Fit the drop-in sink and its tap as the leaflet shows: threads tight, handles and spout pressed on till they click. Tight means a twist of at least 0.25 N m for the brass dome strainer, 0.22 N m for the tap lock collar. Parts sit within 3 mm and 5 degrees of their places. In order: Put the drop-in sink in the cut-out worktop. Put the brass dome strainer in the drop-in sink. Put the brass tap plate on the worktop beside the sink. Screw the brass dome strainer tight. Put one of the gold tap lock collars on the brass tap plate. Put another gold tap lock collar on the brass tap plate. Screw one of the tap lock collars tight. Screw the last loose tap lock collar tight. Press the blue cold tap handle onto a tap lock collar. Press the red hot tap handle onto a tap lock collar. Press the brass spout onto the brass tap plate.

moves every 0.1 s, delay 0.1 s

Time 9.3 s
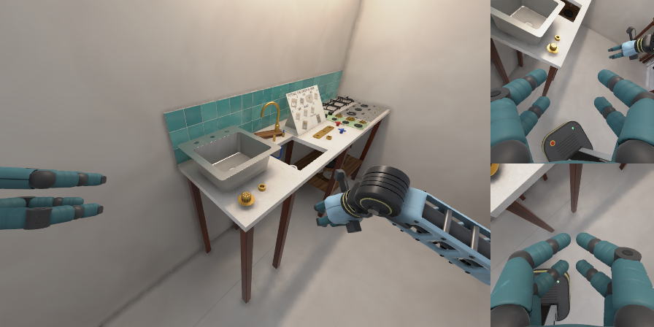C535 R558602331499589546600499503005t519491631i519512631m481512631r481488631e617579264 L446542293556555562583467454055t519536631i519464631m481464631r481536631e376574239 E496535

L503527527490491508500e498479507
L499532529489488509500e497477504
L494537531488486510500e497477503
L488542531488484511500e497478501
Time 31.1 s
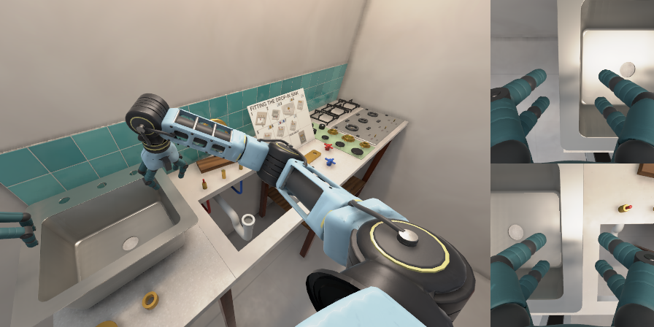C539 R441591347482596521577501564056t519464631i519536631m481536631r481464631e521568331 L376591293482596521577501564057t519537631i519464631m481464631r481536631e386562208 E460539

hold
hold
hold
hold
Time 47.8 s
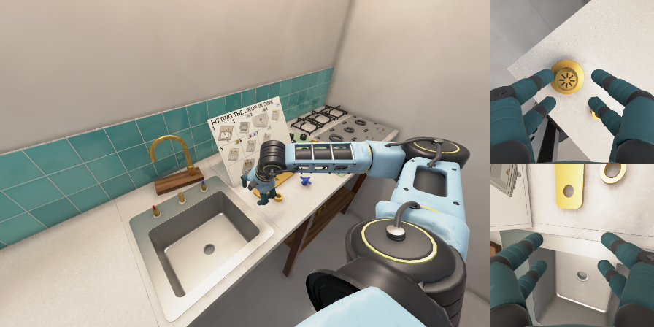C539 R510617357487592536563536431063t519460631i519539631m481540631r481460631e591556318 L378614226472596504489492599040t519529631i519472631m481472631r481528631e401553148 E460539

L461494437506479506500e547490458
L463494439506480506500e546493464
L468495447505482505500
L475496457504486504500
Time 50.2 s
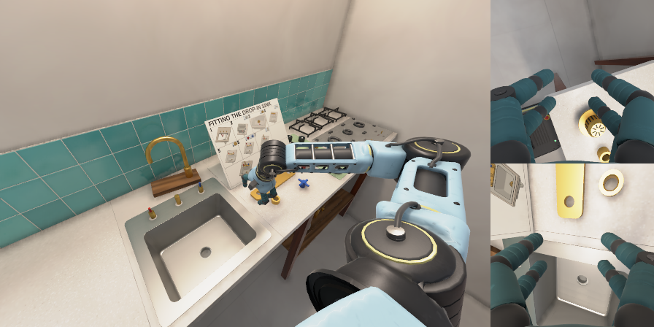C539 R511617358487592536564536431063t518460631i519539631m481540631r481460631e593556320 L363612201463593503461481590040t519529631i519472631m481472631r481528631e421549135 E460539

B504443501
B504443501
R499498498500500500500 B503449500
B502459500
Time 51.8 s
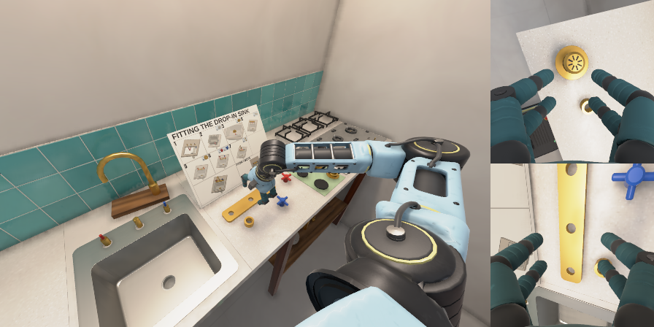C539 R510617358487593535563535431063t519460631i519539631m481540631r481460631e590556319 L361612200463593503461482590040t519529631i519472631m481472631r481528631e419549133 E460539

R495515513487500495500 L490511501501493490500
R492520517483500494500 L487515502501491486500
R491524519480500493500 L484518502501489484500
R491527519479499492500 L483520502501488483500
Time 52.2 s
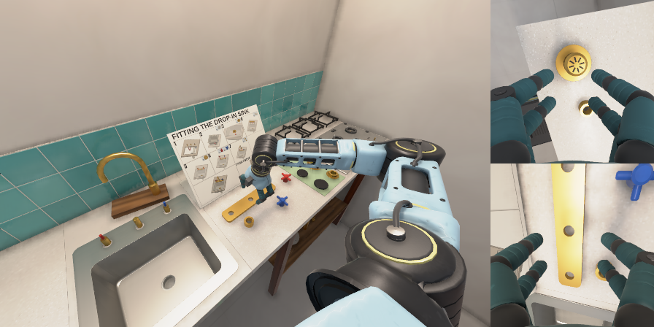C539 R508622361492597522565522427063t519460631i519539631m481540631r481460631e585559323 L358615201473596501453486587040t519529631i519472631m481472631r481528631e415550136 E460539

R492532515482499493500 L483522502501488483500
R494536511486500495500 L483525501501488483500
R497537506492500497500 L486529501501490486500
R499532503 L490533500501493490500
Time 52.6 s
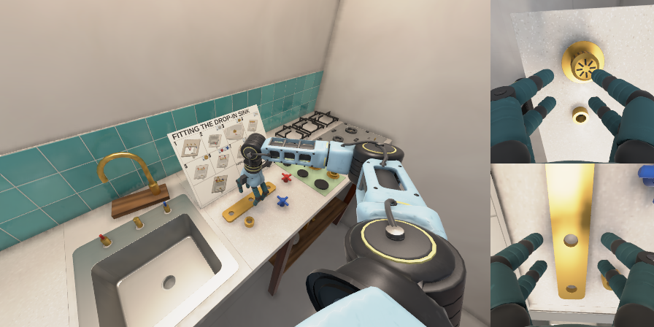C539 R506633366499600502566502425063t519460631i519539631m481540631r481460631e575565329 L354623201493600500440496580040t519529631i519472631m481472631r481528631e407552142 E460539

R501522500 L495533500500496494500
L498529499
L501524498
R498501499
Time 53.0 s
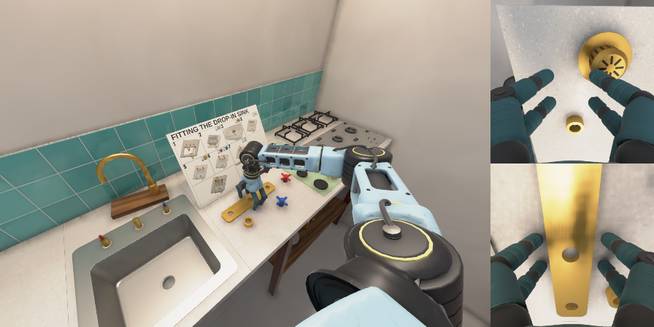C539 R505640366500600500566500425063t518460631i519539631m481540631r481460631e569568330 L350629202497600501436498577036t519525629i519472631m481472631r481528631e400554147 E460539

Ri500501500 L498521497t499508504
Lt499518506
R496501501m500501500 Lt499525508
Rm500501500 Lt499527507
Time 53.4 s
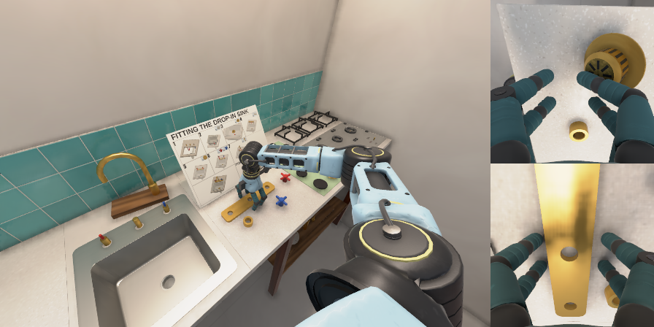C539 R505640367500600500566500425063t518460631i519540631m481540631r481460631e569568331 L351632201498600500435499576024t518513626i519472631m481472631r481528631e400554148 E460539

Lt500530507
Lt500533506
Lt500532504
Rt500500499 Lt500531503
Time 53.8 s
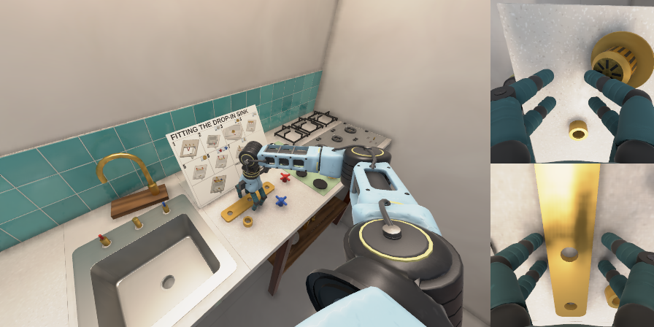C539 R505640367500600500566500425063t518460631i519540631m481540631r481460631e569568331 L351632201498600500435499576036t518524631i519472631m481472631r481528631e399554148 E460539

Lt500520500
Lt500492499
Rm500499500 Lt500482499
Rr500498500 Lt500481499
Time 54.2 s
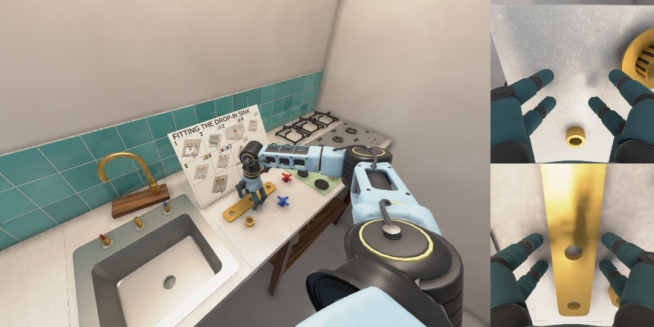C539 R506639366500600500566500425064t518460630i519540631m481541631r481461631e571568330 L352635201500600500436500577052t518540632i519472631m481472631r481528631e401554148 E460539

Rm500499500 Lt500488499
L501499500t500497499i500497500m500497500r500502500
L501490500
Rt500500501r500499500 L500478500i500498500
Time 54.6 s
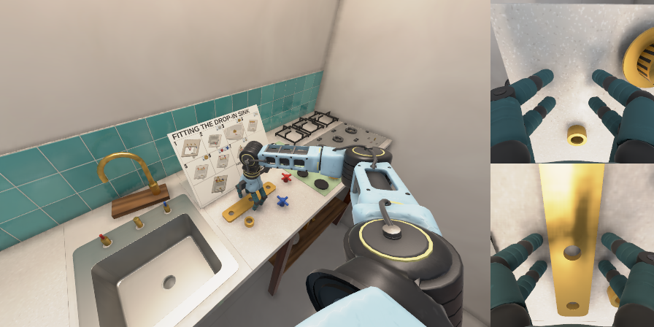C539 R506640366500600500566500425063t518460630i519540631m481541631r481460631e571568330 L352634201500600500436500577044t518530631i519470631m481470631r481529631e401554148 E460539

L491468506m500499500
L478466514
Rm500499501r500499500 L462475523
L450488530
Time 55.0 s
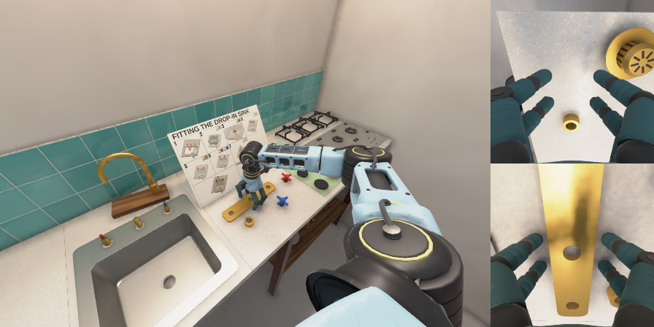C539 R506640367500600500566500425064t518460631i519540631m481540631r481460631e571568330 L346625205500600500436500577045t518531631i519470631m481470631r481530631e398554151 E460539

Rr500501500 L451505530
L458518526501500500500
Rm500499500 L473528517
L486530509
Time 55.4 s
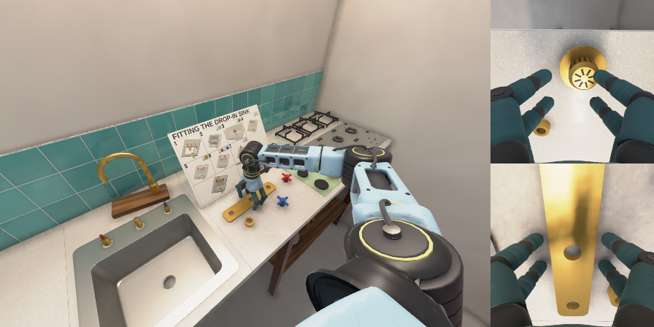C539 R506639366500600500566500425063t518461631i519540631m481541631r481460631e571568330 L333627212502600500436501577045t518531631i519470631m481470631r481530631e391558163 E460539

L495524503
Rt500499499 L500515500
L501506499
hold
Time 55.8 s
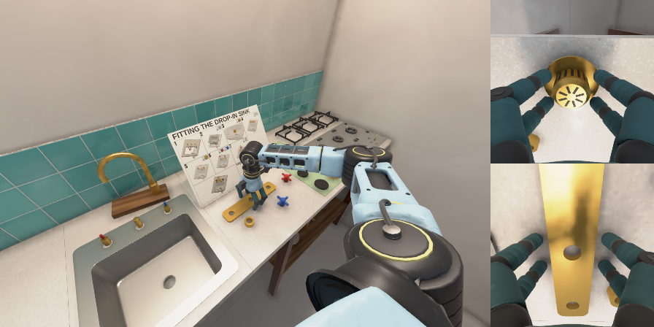C539 R506640366500600500566500425064t518460631i519540631m481540631r481460631e571568330 L330634214501600501436500577045t518531631i519470631m481470631r481530631e389561168 E460539

hold
R501501500500500500500r500499500
Rt500500501 E513503
E541509
Rm500498500 E576517
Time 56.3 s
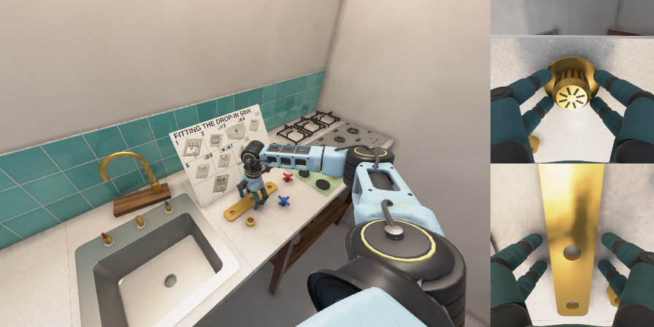C540 R513639366500600500563500422064t518459631i519540631m481540631r481460631e576568327 L330634222501600501440500580045t518531631i519470631m481470631r481530631e386561174 E463540

E606523
E623527
Rt500501500 E623527
E605523
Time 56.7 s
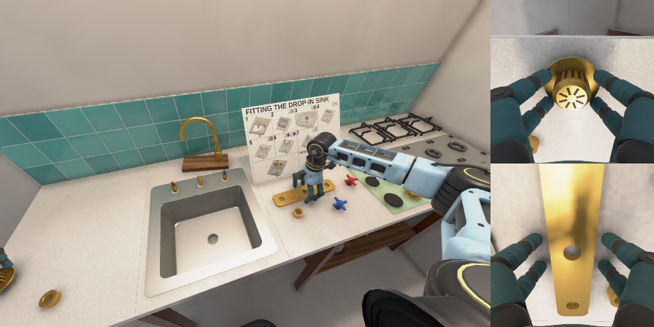C545 R566637351500600500527500404064t518460631i519540631m481540631r481460631e609566290 L341632291501600500476500597045t518531631i519470631m481470631r481530631e374559224 E486545

E571515
hold
hold
Rr500501500
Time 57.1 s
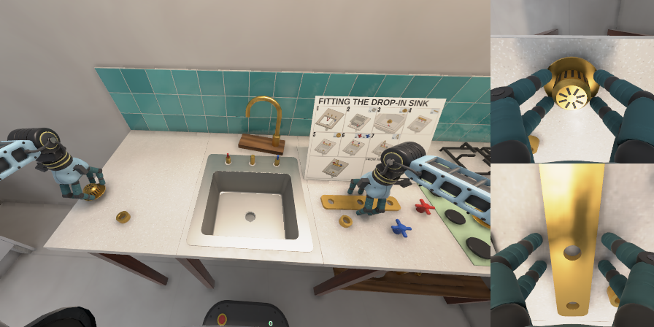C549 R601636326500600500496500400064t518460631i519540631m481540631r481460631e623564255 L368631337501600500506500600045t518531631i519470631m481470631r481530631e379557264 E504549

hold
Rt500501499
hold
Rt500503500i500497500m500497500r500502500 Lt500498500i500502500m500502500r500498500
R501502499t500506500i500495500m500495500r500505500 Lt500495500i500505500m500505500r500495500
R502503499i500495500 L500499499500499500500
Rt500505500i500495500 Lt500495500i500505500m500505500r500495500
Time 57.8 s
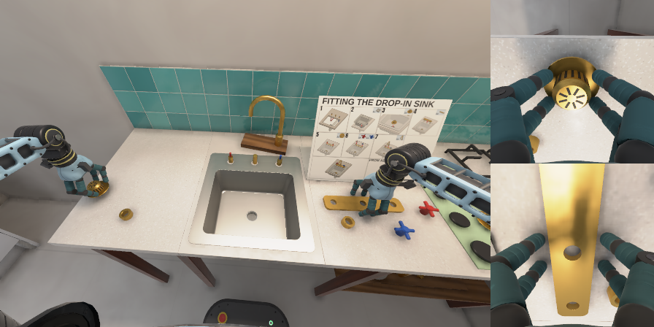C549 R601636326500600500496500400056t518465631i519537631m481539631r481461631e623564254 L369631338501600500507500600038t518527631i519473631m481473631r481527631e379557264 E504549

Rt500505500i500495500m500495500r500505500 L500499499499500501500t500495500i500505500m500505500r500495500
R502503499t500505500i500495500r500505500 Lt500495500i500505500m500505500r500495500
Rt500505500i500495500m500499500r500505500 Lt500495500i500504500m500504500r500495500
Rt500505500i500495500r500505500 Lt500495500i500504500m500504500r500495500
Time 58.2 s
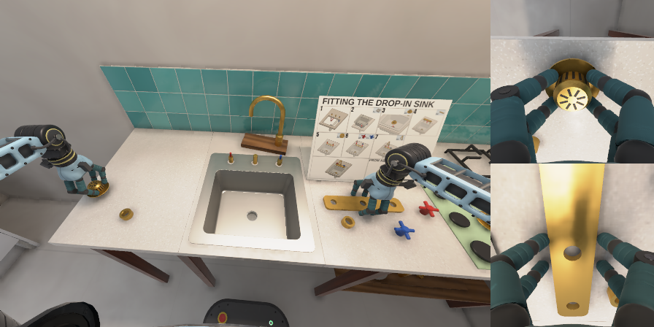C549 R601636326500600500496500400050t518469631i519535631m481538631r481463631e623564255 L368631338500600499507501600027t518522631i519478631m481478631r481522631e380557265 E504549

Rt500499500i500495500m500501500r500505500 Lt500495500i500504500m500505500r500499500
Rt500499500i500499500r500505500 Lt501500500i500504500m500499500
Rt500505499i500492499m500492499r500508499 Lt500499499i500502499m500502499r500497499
Rt500513498i500482497m500481498r500518497 Lt500492497i500511496m500512496r500486495
Rt500519495i500472493m500471494r500527493 Lt500487495i500518493m500520493r500479492
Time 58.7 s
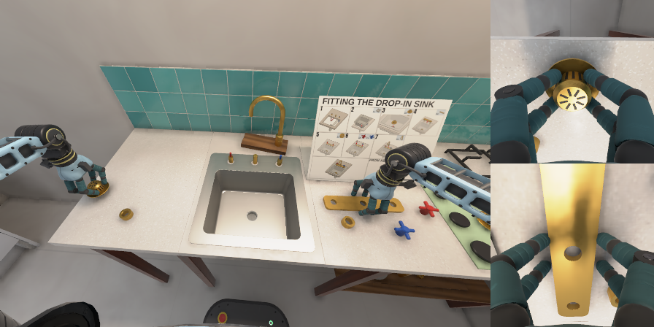C549 R601636326500600500496500400047t518470631i519533631m481536631r481467631e623564254 L368631338500600499507501600023t519520631i519481631m481478631r481521631e380557265 E504549

R502496499i500472492m500476494 L501490499
R502485499r500521494 L501478499i500517493r500481493
R502474499 L506462499501500500500i500517493m500518493
R501463498 L511449496503500500500t499490497i500518493m500519493r500480492
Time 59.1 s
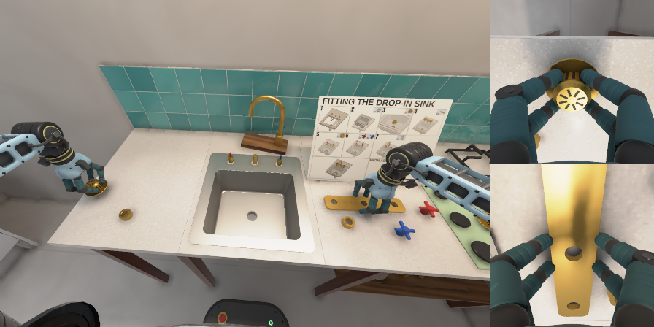C549 R602633325500600499496499400044t518472630i519532631m481532631r481471630e623563253 L368626338500600499507501600018t519517630i519482630m481481631r481519631e379556263 E504549

R499456498504500499500 L527449493506499500500t499488496i500520492m500521492r500478491
R499453497507500497500 L543459490509497500500t499487495i500522490m500523490r500476489
R499454498513500495500 L558472488511496500500t499486494i500523489m500524489r500475488
R500458497517500493500 L567481487513495500500
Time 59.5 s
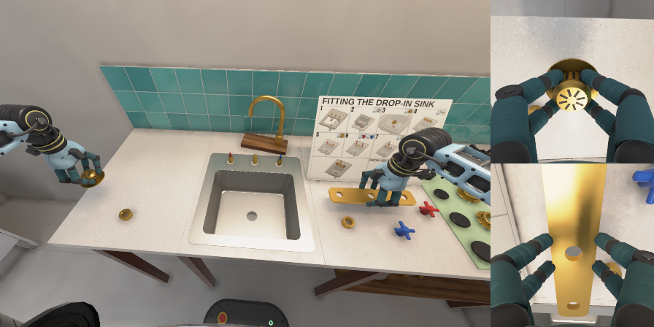C549 R601619326503600506496506400044t518472630i519532631m481532631r481471630e625559250 L379612336499600508505492600017t519516630i519483630m481481630r481518630e376552255 E504549

R499464497520500492500 L571485486514495499500r500475489
R499469496521500491500 L573488486514495499500t499487495
R498475496519500492500 L573489486513495498500
R498480497516500493500 L573490486512495498500
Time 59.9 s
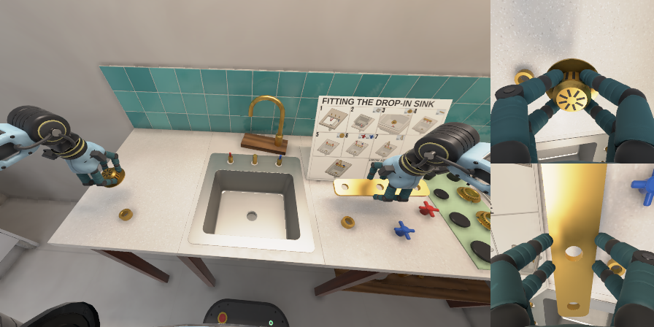C549 R601609326512595528497528404044t518472630i519532631m481532631r481471630e628555241 L401608333498597523499477597017t519516630i519483630m481481630r481518630e374551249 E504549

R498487498511500495500 L573492487511495498500
R499493499 L573494487510495497500
Re501499498 L572496487507496497500e507504528
R500498499 L572497487506496496500e509504536
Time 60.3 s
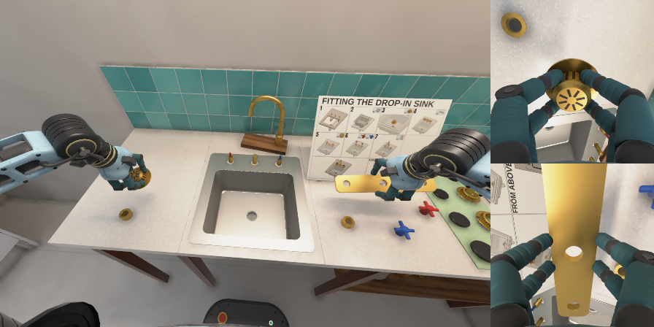C549 R601606326516592537499538407044t518472630i519532631m481532631r481471630e628554238 L424606330498594533493467594017t519516630i519483630m481481630r481518630e375552254 E504549

L571498487503496496500e514504544
L571500487502496495500
L571502487499496495500
L571505488498496494500
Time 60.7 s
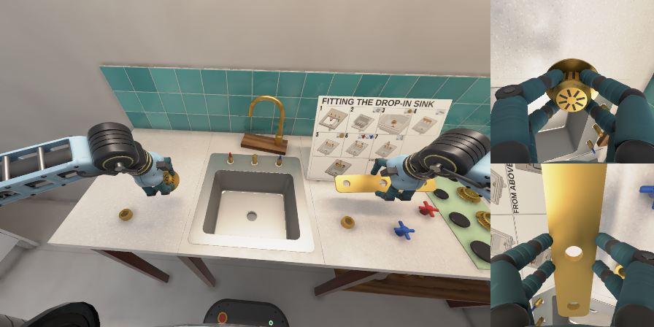C549 R601606326516592537499538407044t518472630i519532631m481532631r481471630e628554238 L447606326500593536487464593017t519516630i519483630m481481630r481518630e380554268 E504549

L570507488495496494500
L570508488494496493500e543509553
L569509488493496493500
L569509487492496492500
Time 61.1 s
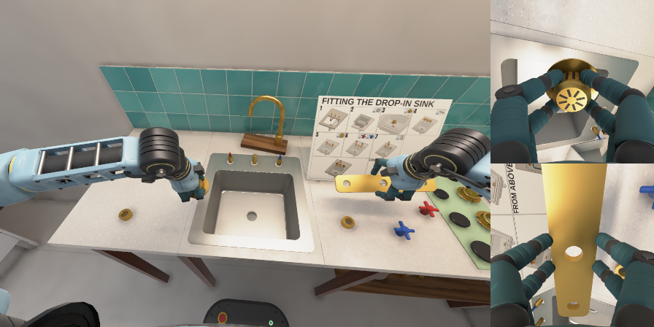C549 R601606326516592537499537407044t518472630i519532631m481532631r481471630e628554238 L467608323504595531482470594017t519516630i519483630m481481630r481518630e390556282 E504549

L569509487492496492500
L567509488492497492500
L559508490493497493500
L548507491494498494500
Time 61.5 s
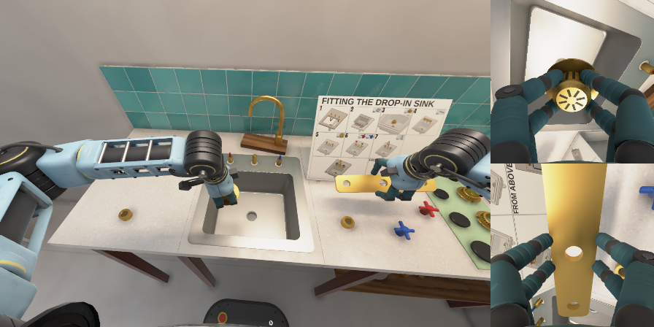C549 R601606326516592537499537407044t518472630i519532631m481532631r481471630e628554237 L489612320510597523476480595017t519516630i519483630m481481630r481518630e405560295 E504549

L532504494i501523489m501525489r501475489
L517502496498499497500
hold
hold
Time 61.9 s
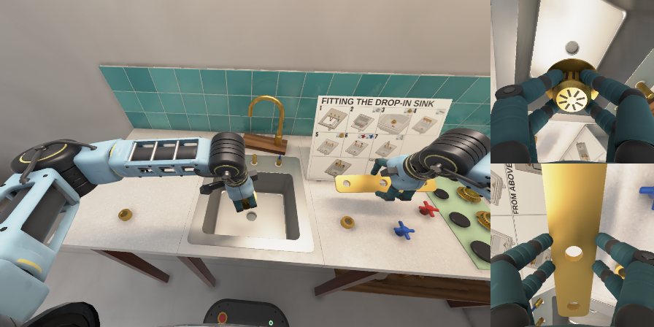C549 R601606326516592537499538407044t518472630i519532631m481532631r481471630e627554237 L500613318513597519473485595017t519516630i519483630m481481630r481518630e416563300 E504549

hold
hold
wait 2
R498498498 L497499499
Li501523489m501525489r501475489
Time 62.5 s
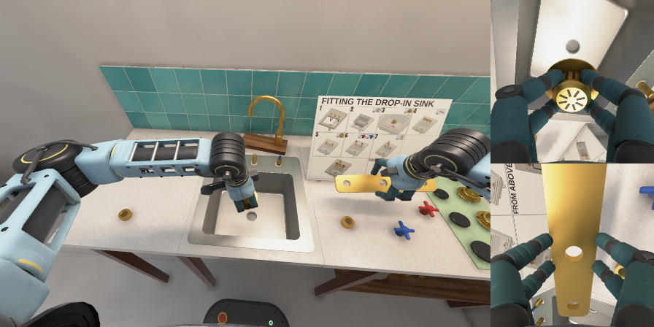C549 R601606326516592537499538407044t518472630i519532631m481532631r481471630e628554237 L500614318514597519473485595017t519516630i519483630m481481630r481518630e416563300 E504549

Li501523489m501525489r501475489
R498498499 Li501523489m501525489r501475489
Li501523489m501525489r501475489
Lt499488496i501524489m501525489r501475489
Li501524489m501525489r501475489
L500499500500500501500i501523489m501525488r501475489
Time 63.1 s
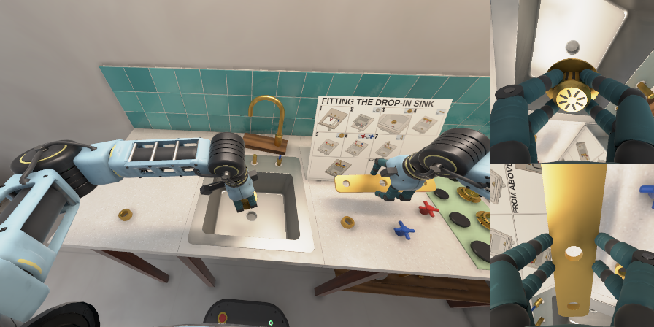C549 R600606326516592537499537407044t518472630i519532631m481532631r481471630e628554238 L500614318514597519473485595017t519516630i519483630m481481630r481518630e415563300 E504549

L503499507497500503500t499487495i501523489m501524489r501475489
L508501515493500505500i501523489m501524489r501475489
L515506526488500508500i502523489m502524489r502475489
L518515530486500510500i502523489m502524489r502475489
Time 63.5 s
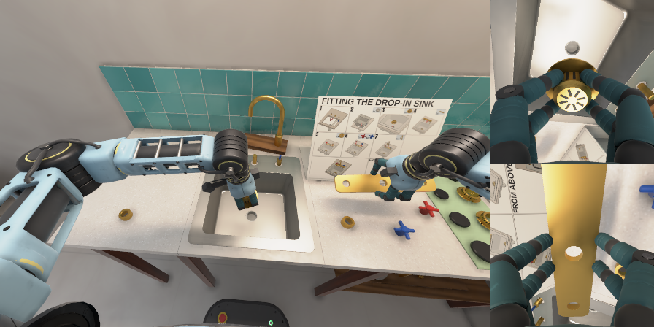C549 R601606326516592537499538407044t518472630i519532631m481532631r481471630e628554238 L501614321510598514473489596017t519516630i519483630m481481630r481518631e421563302 E504549

L516529527488501509500i502523489m502524489r502475489
L511542519491500507500i502523489m502524489r502475489
L505551510i502523489m502524489r502475489
L501555503i502523489m502524488r502475488
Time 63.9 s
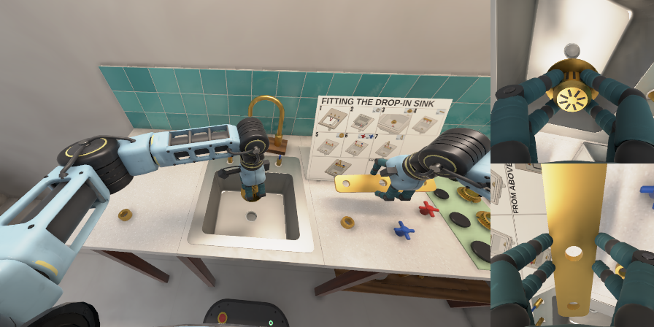C549 R600606325516592537499537407044t518472630i519532631m481532631r481471630e627554237 L506624329501600500474500597017t519516630i519483630m481481630r481519631e433566304 E504549

L499556500i502523489m502524488r502475488
L499557499i502523489m502524489r502475489
L499557499i502523489m502524489r502475489
L498556499i502523489m502524489r502475489
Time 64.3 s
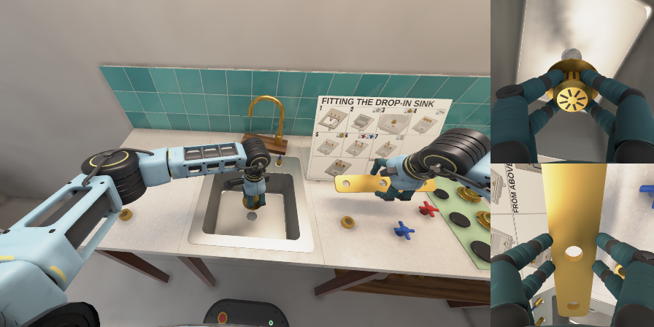C549 R600606326516592537499538407044t518472630i519532631m481532631r481471630e628554238 L507640330500600499474501597017t519516630i519483630m481481630r481519631e436572303 E504549

L498550498i502523489m502524489r502475489
L498542498i502523489m502524489r502475489
L498533498i502523489m502524489r502475489
L499525499i502523489m502524489r502475489
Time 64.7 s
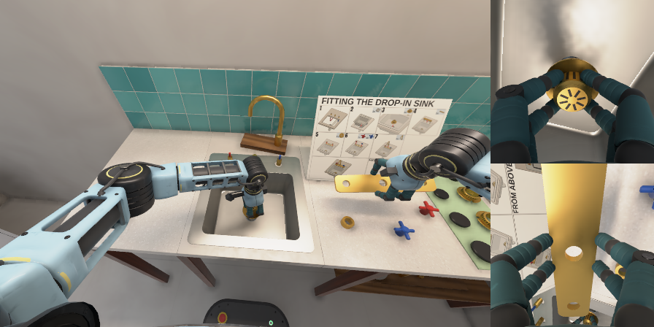C549 R600606326516592537499538407044t518472630i519532631m481532631r481471630e627554237 L506658330500600500474500597017t519517630i519483630m481481630r481519631e440580299 E504549

L499517499i502523489m502524489r502475489
L499511500i502523489m502524488r502475488
L499508499i502523489m502524488r502475488
L499507499i502523489m502524489r502475488
